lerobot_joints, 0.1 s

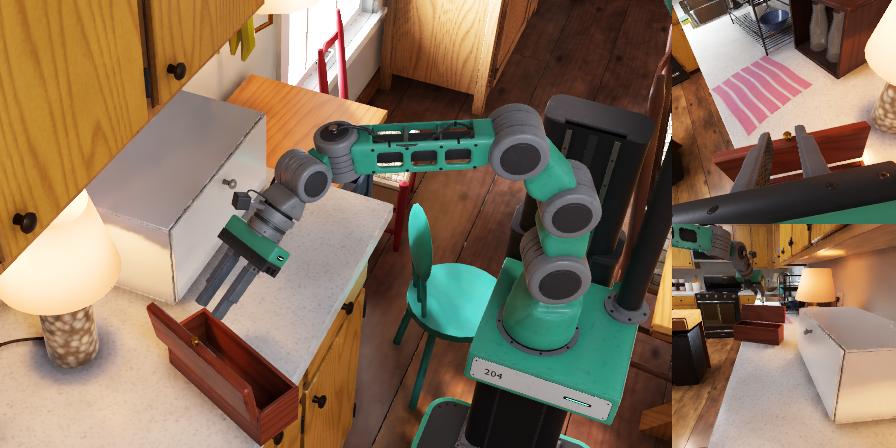R joints 68 4 26 74 -38 30 -12, 466 -498 1164, 70 -30 -65, -39 -92 0, 29. Torso joints 520. Camera 1434 54 2331, -71 -25 -66, -38 93 5
{"j1.pos": 67.8, "j2.pos": 3.7, "j3.pos": 25.7, "j4.pos": 74.5, "j5.pos": -38.0, "j6.pos": 29.6, "j7.pos": -11.5, "grip.pos": 26, "t1.pos": 519.8}

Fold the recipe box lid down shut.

{"j1.pos": 67.3, "j2.pos": 4.4, "j3.pos": 26.5, "j4.pos": 74.6, "j5.pos": -37.1, "j6.pos": 28.1, "j7.pos": -12.4, "grip.pos": 26, "t1.pos": 519.9}
